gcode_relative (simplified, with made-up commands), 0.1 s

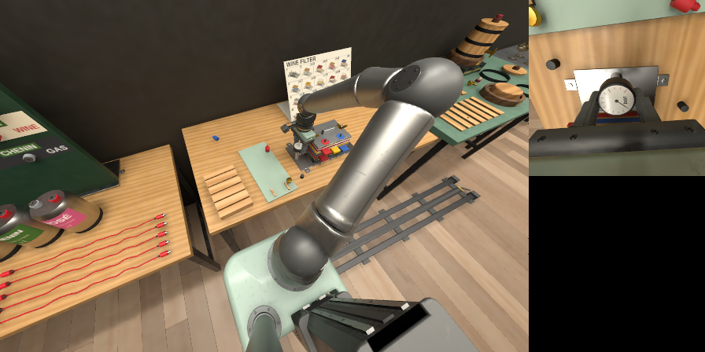R 444 -259 74, 1 -3 -100, 100 3 0, 49. Base. Camera -3 121 677, 51 -23 -83, -41 -91 0

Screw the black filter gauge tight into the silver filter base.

G91 G1 X-0.9 Y0.3 Z-0.1 A0.0 B0.0 C-12.2 S40.7
